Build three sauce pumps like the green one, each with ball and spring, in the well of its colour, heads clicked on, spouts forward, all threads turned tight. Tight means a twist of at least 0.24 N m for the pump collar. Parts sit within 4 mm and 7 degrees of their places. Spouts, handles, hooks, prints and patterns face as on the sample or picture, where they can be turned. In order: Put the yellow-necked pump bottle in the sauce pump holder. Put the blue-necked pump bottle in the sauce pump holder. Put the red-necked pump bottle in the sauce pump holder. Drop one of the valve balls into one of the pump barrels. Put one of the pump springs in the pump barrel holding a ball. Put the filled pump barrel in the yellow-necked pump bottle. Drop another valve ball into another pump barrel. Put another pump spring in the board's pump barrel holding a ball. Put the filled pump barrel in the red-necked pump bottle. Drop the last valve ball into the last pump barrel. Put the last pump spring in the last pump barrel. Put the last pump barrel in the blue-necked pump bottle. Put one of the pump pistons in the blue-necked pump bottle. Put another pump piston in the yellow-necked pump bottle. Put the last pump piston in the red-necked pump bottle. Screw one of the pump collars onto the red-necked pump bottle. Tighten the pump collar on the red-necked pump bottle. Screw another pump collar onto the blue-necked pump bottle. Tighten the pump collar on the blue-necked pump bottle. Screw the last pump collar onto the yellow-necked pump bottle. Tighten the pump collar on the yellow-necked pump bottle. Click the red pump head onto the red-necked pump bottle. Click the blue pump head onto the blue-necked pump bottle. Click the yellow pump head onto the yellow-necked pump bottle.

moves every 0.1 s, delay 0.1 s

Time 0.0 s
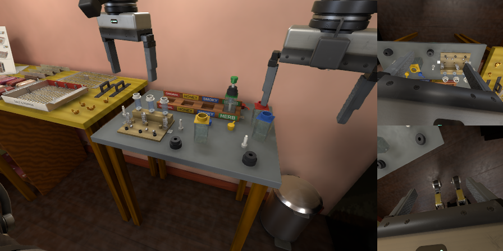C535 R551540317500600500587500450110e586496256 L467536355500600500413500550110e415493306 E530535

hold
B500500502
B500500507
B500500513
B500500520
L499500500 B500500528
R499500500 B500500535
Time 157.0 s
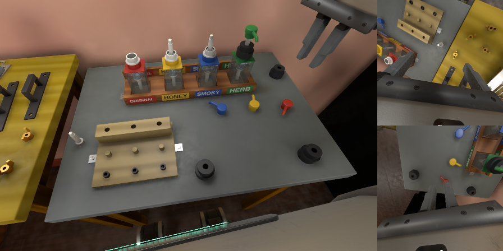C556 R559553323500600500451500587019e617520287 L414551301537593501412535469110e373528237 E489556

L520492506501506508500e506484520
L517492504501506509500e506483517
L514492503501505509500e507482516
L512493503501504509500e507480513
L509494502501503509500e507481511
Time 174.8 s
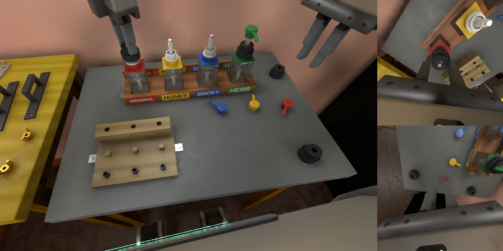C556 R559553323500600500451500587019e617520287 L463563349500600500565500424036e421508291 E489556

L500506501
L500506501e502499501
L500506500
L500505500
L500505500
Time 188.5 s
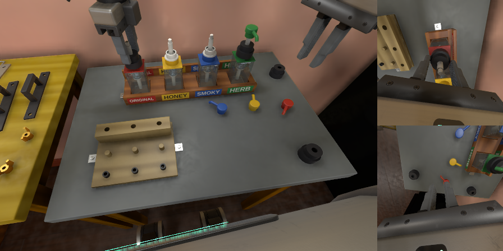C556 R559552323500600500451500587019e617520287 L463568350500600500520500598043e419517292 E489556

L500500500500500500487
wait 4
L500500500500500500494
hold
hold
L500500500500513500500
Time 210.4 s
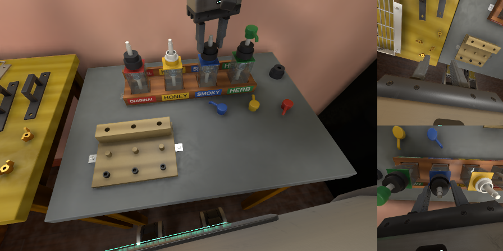C556 R514567357500600500408500460045e574515317 L412538293500600500597500523045e375513239 E489556

R500500500500474500500e500499500
R500501500500469500500
R500500500500471500500
R500500500499482500500
hold
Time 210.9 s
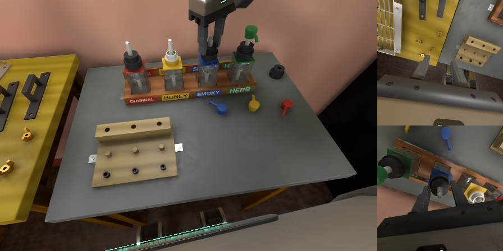C556 R514568357500600500431501427045e574516317 L412538293500600500597500523045e375513239 E489556

R500500500500499500500
hold
R500501500500500500486
hold
R500500500
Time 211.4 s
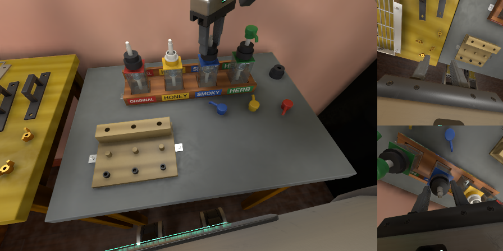C556 R514567357500600500436500423035e574516317 L412538293500600500597500523045e375513239 E489556

hold
hold
R500500500500500500494
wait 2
R500500500500516500500
R500500500500534500500e500495499
R500500500501546500500
R500500500501552500500
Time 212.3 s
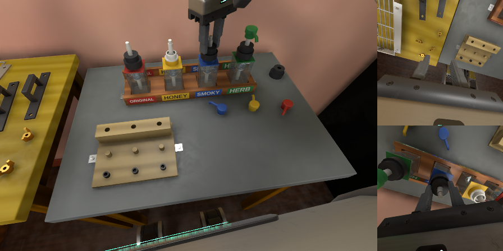C556 R514567357500600499415500448035e574515317 L412538293500600500597500523045e375513239 E489556

R500500501500555500500
R500500501500556500500e499497500
R500500500500556499500
R500500500501556499500e499494499
R500500500500556500500
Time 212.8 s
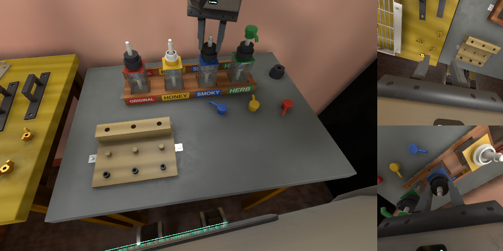C556 R514568357500600500410500544035e574514317 L412538293500600500597500523045e375513239 E489556

R500500501500556500500
R500500500500556500500e500495499
R500501500500556500500
R500501500500556500500
R500501500500556500500e499494499
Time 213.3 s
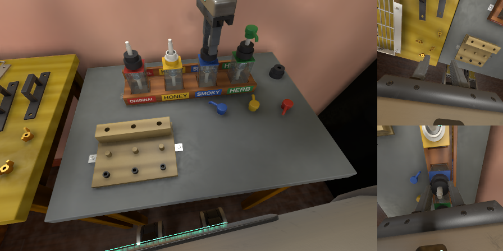C556 R515568357500600500492500600035e574512316 L412538293500600500597500523045e375513239 E489556

R500501500500556500500
R500501500500556500500
R500501501500556500500e499495499
R500501501500556500500
R500501501500557500500
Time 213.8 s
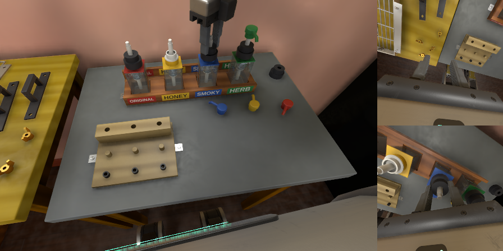C556 R515568357500600500575500566035e574509316 L412538293500600500597500523045e375513239 E489556

R500501501500557500500e499496499
R500501500501556500500
R500501500501556500500e499492498
R500501501500556500500
R500501501500556500500
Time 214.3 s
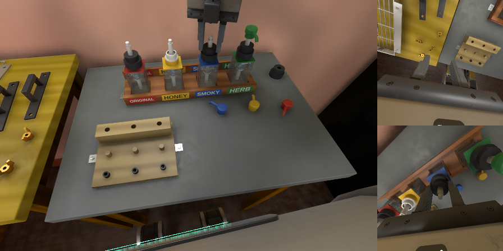C556 R515568357500600500595500469035e573507315 L412538293500600500597500523045e375513239 E489556

R500501501501556500500e499494498
R500501501501556500500
R500501501501556500500
R500501501501555500500e498492498
R500501501501549500500
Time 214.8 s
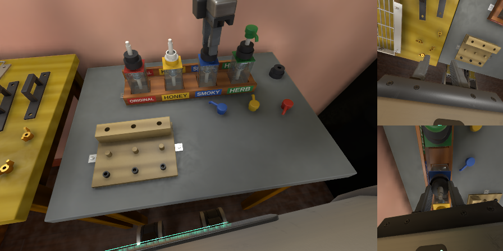C556 R514568357500600499522499403035e572504315 L412538293500600500597500523045e375513239 E489556

R500501501501540500500
R500501501501524500500
hold
hold
hold
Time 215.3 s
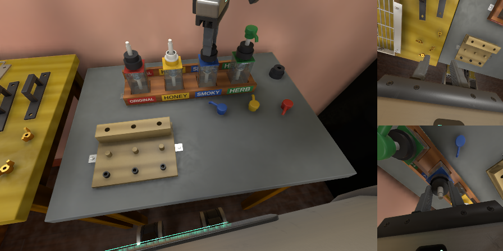C556 R514568357500600500465500406035e571502314 L412538293500600500597500523045e375513239 E489556

R500501501501484500510
R500501501500467500509e501502500
R500500500500455500500
R500499500500449500500
R500500500500446500500e503506501
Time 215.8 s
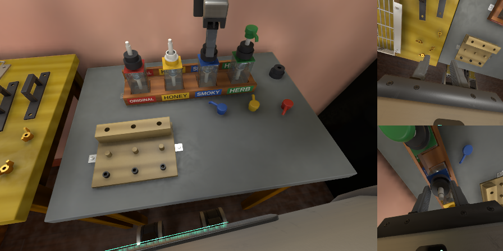C556 R514568358500600500505500400044e571503315 L412538293500600500597500523045e375513239 E489556

R500500500500445500500
R500499500500444500500
R500500500500444500500e502505501
R500501500500445500500
R500500500500445500500
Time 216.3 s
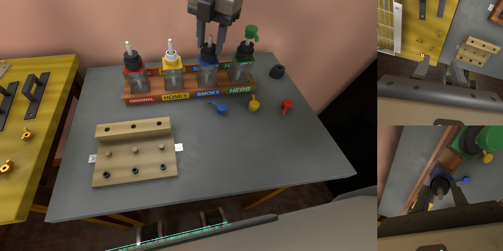C556 R514568358500600500588500452044e573506315 L412538293500600500597500523045e375513239 E489556

R500500500500445500500e502505501
R500500500500445500500
R500500500500444500500
R500501500500444500500e500504501
R500500500500445500500
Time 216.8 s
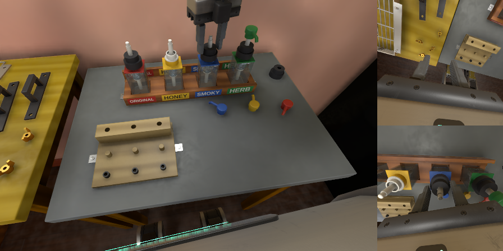C556 R515568358500600500581500558044e574510316 L412538293500600500597500523045e375513239 E489556

R500499500500445500500
R500500500500445499500e500504501
R500500500500445499500
R500500499500444500500
R500500500500444500500e501503500
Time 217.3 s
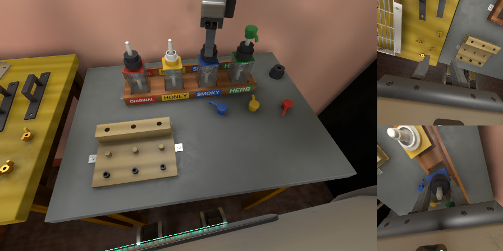C556 R514568357500600500494500600044e574513317 L412538293500600500597500523045e375513239 E489556

R500500500500445500500
R499500500500445500500
R500500500500445500500e500503501
R501500500500444500500
R500500500500444500500e500501500
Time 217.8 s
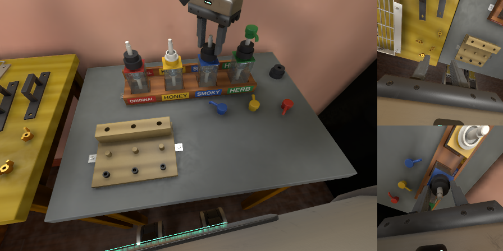C556 R514568357500600500412500547044e574514317 L412538293500600500597500523045e375513239 E489556

R500501500500445500500
R500500500500445500500
R500500500500446500500e501502500
R500500500500451500500
R500500500500460500500
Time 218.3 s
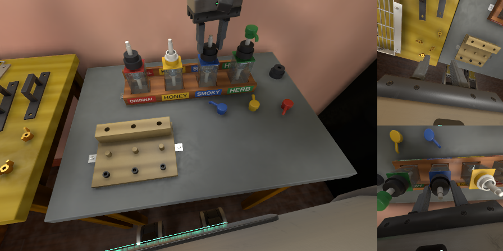C556 R515568357500600500409500458044e574515317 L412538293500600500597500523045e375513239 E489556

R500500500500477500500
R500500500500492500500
R500500500
R500500500500500500500
R500500500500500500487
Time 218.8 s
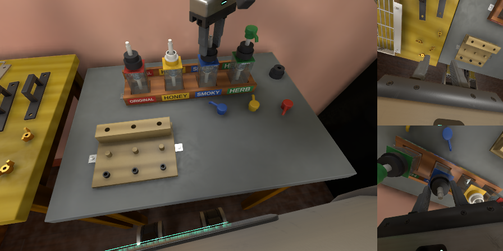C556 R515568357500600500431500428044e574516317 L412538293500600500597500523045e375513239 E489556

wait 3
R500500500500500500494
hold
hold
R500500500500516500500
R500500500500533500500e499496500
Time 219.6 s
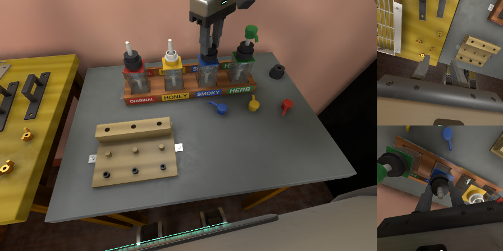C556 R515568357500600500425500434035e574516317 L412538293500600500597500523045e375513239 E489556

R500500500500545500500
R500500500500551500500
R500500500500555500500e500496499
R500500501500556500500
R500500501500555500500
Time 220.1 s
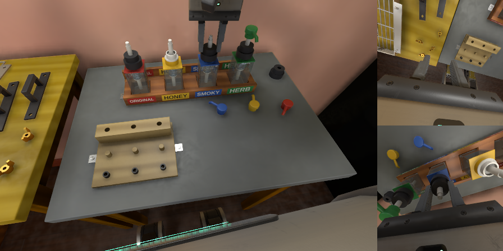C556 R515568357500600500401500510035e574515317 L412538293500600500597500523045e375513239 E489556

R500500500500555500500e499496500
R500501500501556500500
R500501500500556500500
R500500501500555500500e499495499
R500500500500555500500
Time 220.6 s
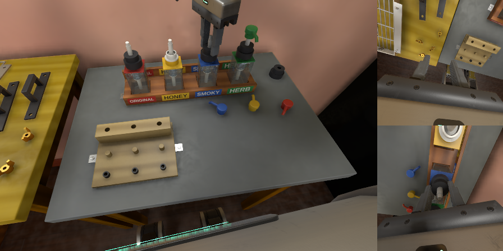C556 R514568357500600500466500594035e574513317 L412538293500600500597500523045e375513239 E489556

R500500500500556500500
R500500500500556500500e500495499
R500500500500555500500
R500500500500555500500
R500500501500555500500e497495500
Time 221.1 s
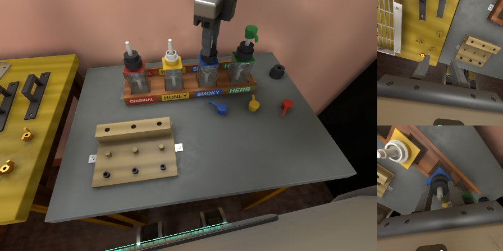C556 R514569357500600500554500584035e574511316 L412538293500600500597500523045e375513239 E489556

R500500501500556500500
R500501500500556500500
R500501500500555500500e499494499
R500501500500555500500
R500501500500556500500
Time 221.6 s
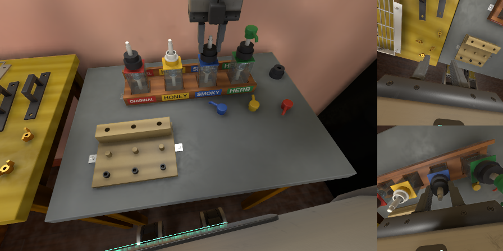C556 R514569357500600500600500498035e573509316 L412538293500600500597500523045e375513239 E489556

R500501500500556500500e499494498
R500501500500555500500
R500501500500555500500
R500501500500555500500e497493499
R500501500500556500500
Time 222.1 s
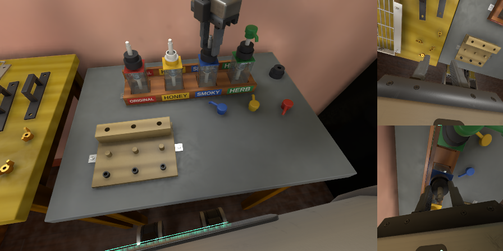C556 R514569357500600500542500409035e572505315 L412538293500600500597500523045e374513239 E489556

R500501501500555500500
R500501501500549500500
R500501501500540500500e497493498
R500501500501523500500
R500501500501508500500
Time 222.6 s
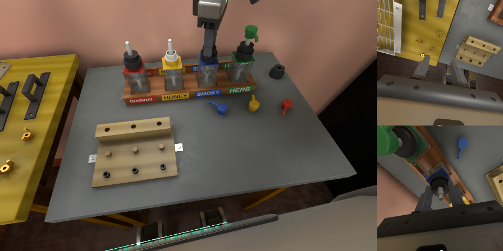C556 R515569357500600500466500406035e571502314 L412538293500600500597500523045e375513239 E489556

hold
R500500501500500500500
hold
hold
R500500501500487500510
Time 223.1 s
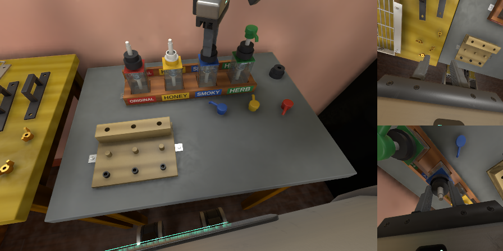C556 R515569357500600500465500406035e571502314 L412538293500600500597500523045e375513239 E489556

R500500501500472500508
R500501500500461500500
R500500500500456500500
R500500500500453500500e502504501
R500500500500453500500
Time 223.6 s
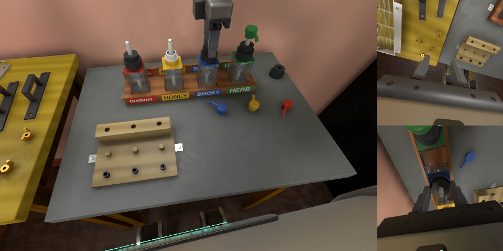C556 R515569358500600500525500403043e572505315 L412538293500600500597500523045e375513239 E489556

R500500500500453500500
R500500500500452500500e501504501
R500500500500452500500
R500499500500454500500
R500500500500459500500
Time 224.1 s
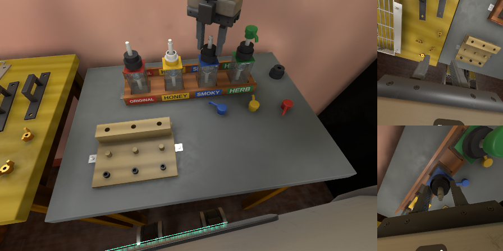C556 R515569358500600500590500457043e573507316 L412538293500600500597500523045e375513239 E489556

R500500500500466500500e501502500
R500500499500480500500
R499500500500492500500
R500500500
R500500500
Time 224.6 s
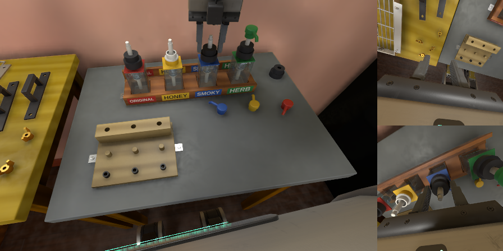C556 R515569357500600500600500497043e573508316 L412538293500600500597500523045e375513239 E489556

R500500500500501500488
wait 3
R500500500500500500494
hold
hold
R500500500500513500500
R500500500500528500500
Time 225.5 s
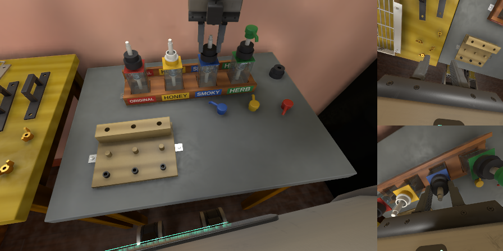C556 R515569357500600500600500495035e573508316 L412538293500600500597500523045e375513239 E489556

R500500500500538500500e499495499
R500500500500544500500
R500500500500547500500
R500500500500551500500e498493498
R500501501500547500500
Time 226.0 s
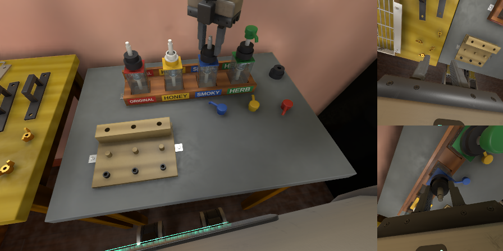C556 R514569357500600500578500438036e573507315 L412538293500600500597500523045e374513239 E489556

R500501501500539500500
R500501501500526500500
hold
R499501500500507500504
hold
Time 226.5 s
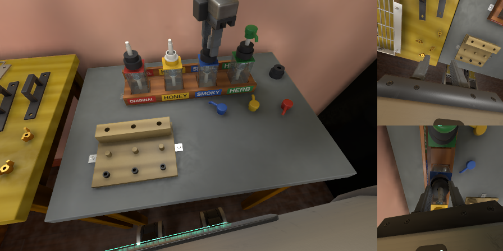C556 R515569357500600500540500408036e572505315 L412538293500600500597500523045e375513239 E489556

hold
hold
R499501501500504500510
R499501501500504500509
R500500500
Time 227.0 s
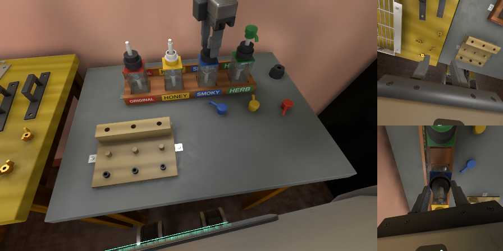C556 R514569357500600500537500407045e572505315 L412538293500600500597500523045e375513239 E489556

hold
hold
hold
R500489500
R500477500
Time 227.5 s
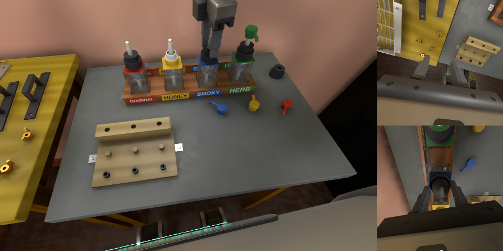C556 R514567357500600500535500406044e572504315 L412538293500600500597500523045e375513239 E489556

R501467501500499500500
R503465505500497500500
R508473516500490500500e494491498
R516486528500482500500
R524500537500474500500
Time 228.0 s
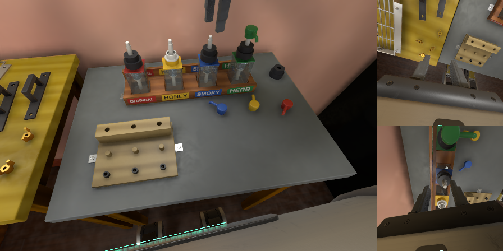C556 R518553364500600500548500412044e570500314 L412538293500600500597500523045e375513239 E489556

R530511540500468500500
R535519537500464499500
R537523532500463500500
R540526526501462500500
R543528519501461500500e511516501
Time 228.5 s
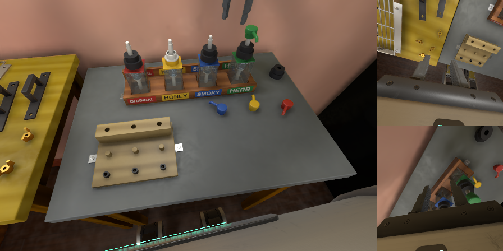C556 R537563382500600500591500459044e568511318 L412538293500600500597500523045e375513239 E489556

R545530510501462500500e520514499
R545530503500463500500e526514495
R545531495500464500500
R544530490500466500500
R543529485500468500500
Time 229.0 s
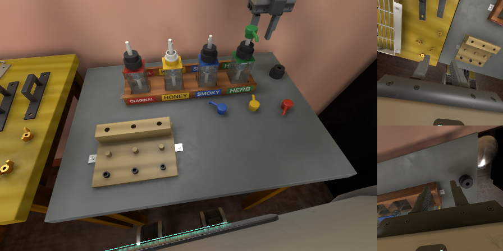C556 R561579383500600500597500524044e583519314 L412538293500600500597500523045e375513239 E489556

R540527481500471500500
R534524481500476500500
R526520483500482500500
R517514489500488500500
R510508493500493500500e508498494
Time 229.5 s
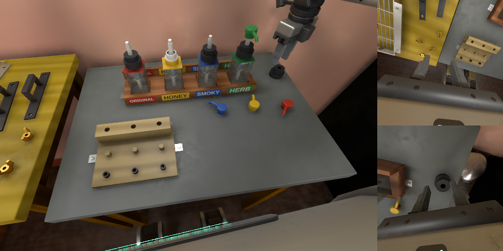C556 R576590375500600500581501559044e597523307 L412538293500600500597500523045e375513239 E489556

R504504497e502497499
Re501500499
hold
hold
R500507500
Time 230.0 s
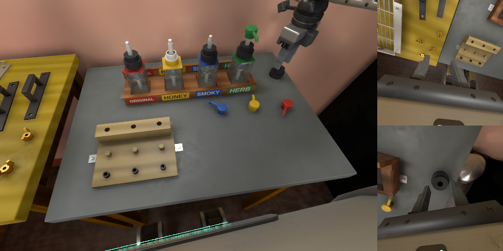C556 R578592373500600500578500562044e599523306 L412538293500600500597500523045e375513239 E489556

R500514501
R500515501
R500511501
hold
hold
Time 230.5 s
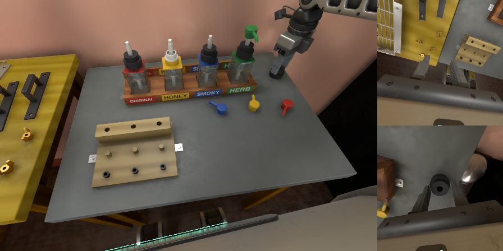C556 R578597374500600500579501562044e598526307 L412538293500600500597500523045e375513239 E489556

hold
R499500500500500499486
hold
R500500500
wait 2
R500500500500500500494
